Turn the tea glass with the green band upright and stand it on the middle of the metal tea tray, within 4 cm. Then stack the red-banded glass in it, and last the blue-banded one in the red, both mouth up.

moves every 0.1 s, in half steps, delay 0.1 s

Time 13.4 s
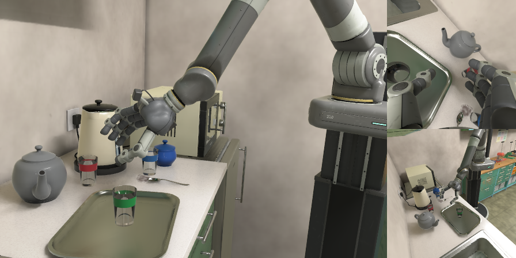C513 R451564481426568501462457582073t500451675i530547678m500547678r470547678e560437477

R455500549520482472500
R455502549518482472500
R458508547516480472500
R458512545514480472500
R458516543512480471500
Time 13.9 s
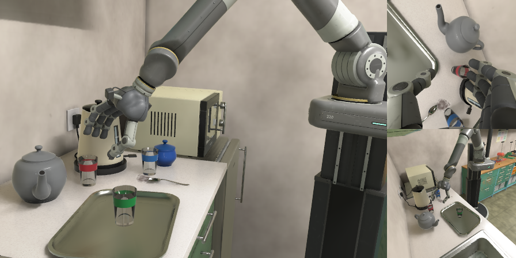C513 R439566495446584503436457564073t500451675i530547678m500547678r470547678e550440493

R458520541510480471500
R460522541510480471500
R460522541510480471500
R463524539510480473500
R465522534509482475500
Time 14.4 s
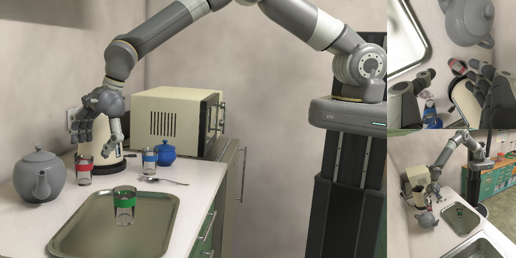C513 R428572507471596505415472546073t500451675i530547678m500547678r470547678e536455508

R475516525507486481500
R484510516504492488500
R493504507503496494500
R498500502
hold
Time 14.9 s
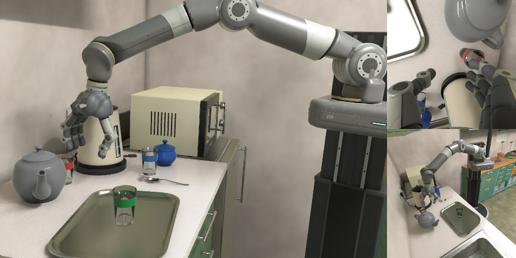C513 R423576512484599507408483536073t500451675i530547678m500547678r470547678e527474510

hold
R496498499499504504500
R490498499497508506500
R482498500495514509500
R471498502494522513500
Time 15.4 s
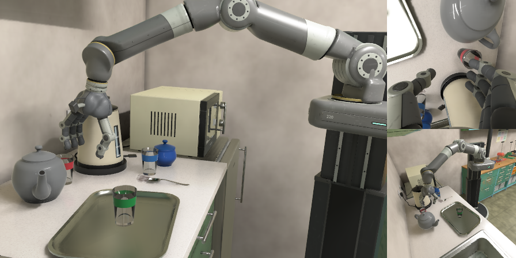C513 R422575512481598506411480540073t500451675i530547678m500547678r470547678e527473510

R466498502494526517500
R462498499491528519500
R460498501491530521500
R459500503493530521500
R462514501493528519500
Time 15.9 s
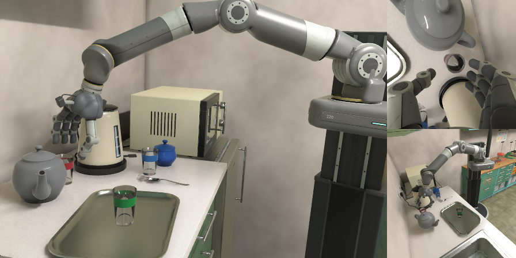C513 R410575512465593507431470566073t500451675i530547678m500547678r470547678e527476509

R468530500494524517500
R482544500497514510500
R494546501499504504500
R500536500
R500522500
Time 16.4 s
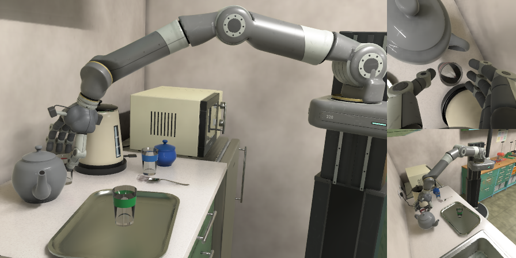C513 R405584512459591509442467575073t500451675i530547678m500547678r470547678e525483507

hold
hold
hold
R502500500t500504500i500496500m500496500r500496500
Rt500512500i500488500m500488500r500488500
Ri500488500m500488500
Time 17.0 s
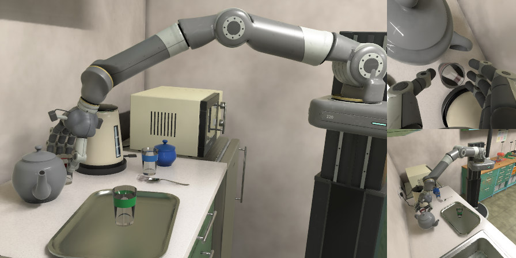C513 R405586512459591508442467574072t500451675i530547678m500546678r470547678e525484507

Rt500512500i500488500m500488500r500488500
Rt500500501i500501500m500500499r500501500
Rt500506499i500499500m500496499r500499500
Rt500515496i500496498m500491498r500497499
Rt500521494i500491498m500488498r500492498
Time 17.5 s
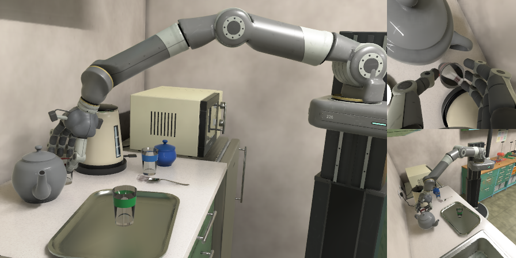C513 R405586512459591508442467574056t500460676i530536678m500539678r470536678e525484507

R500496500t500518495m500487498
R500484500t500519495i500492499m500480496r500492499
R500468500i500492499m500478496
R502444498
R506428497t500519495i500492498m500478496r500497500
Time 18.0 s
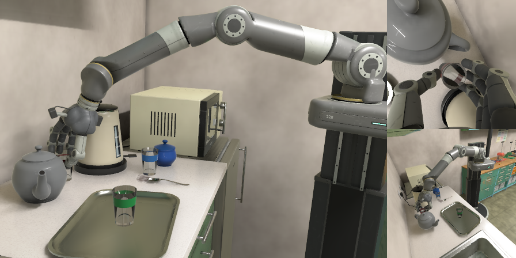C513 R405583512458591508442467574052t500465675i530530677m500541678r470526676e525482507

R508434497500498500500
R508456497
R504480499e503486508
R500494498
hold
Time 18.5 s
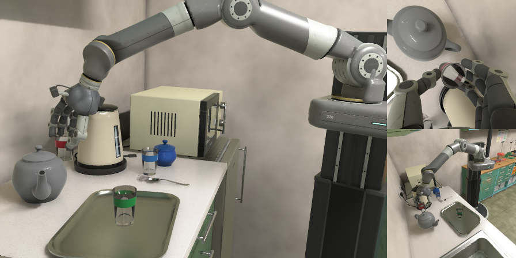C513 R407569512458591508441467574052t500465675i530529677m500540678r470524676e528472507

hold
hold
hold
R513494496500496500500
R528488489500492500500
R551476478500486500500
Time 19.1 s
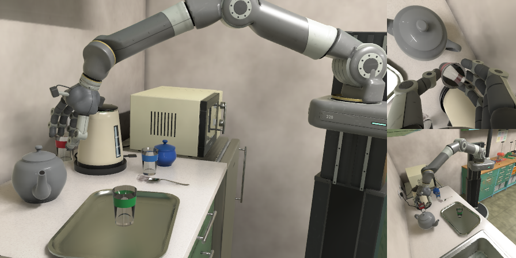C513 R408569511458591508440467573052t500465675i530529677m500540678r470524676e529470508

R573470469500480500500
R586466461500476500500
R591466455500474498500
R590470447500472498500
R588474441498472498500
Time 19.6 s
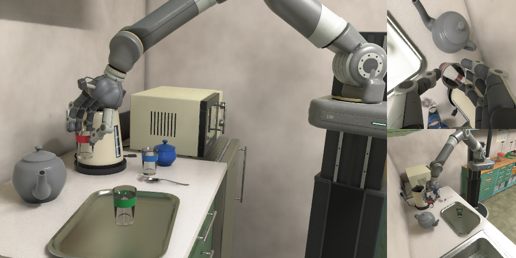C513 R430560500457590499426466558052t500465675i530529677m500540678r470524676e544443509

R583482434498472498500
R576488425500470498500
R567496418500470498500
R560500411500472498500
R554508408500472498500
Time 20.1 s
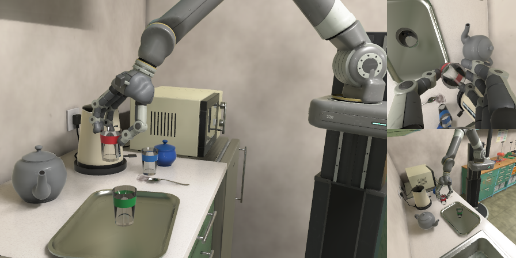C513 R449557482459590488414466538052t500465675i530529677m500540678r470524676e554434510

R547512405498472498500
R538516410498476500500
R533516418500478500500e492508485
R524510441500484500500
R513506465498492500500
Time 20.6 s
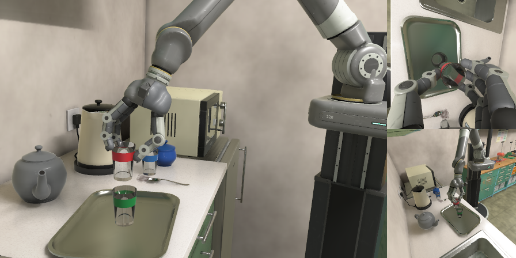C513 R462560457463590478407466515052t500465675i530529677m500540678r470524676e555433504

R506504485498496498500
hold
hold
hold
R500506500
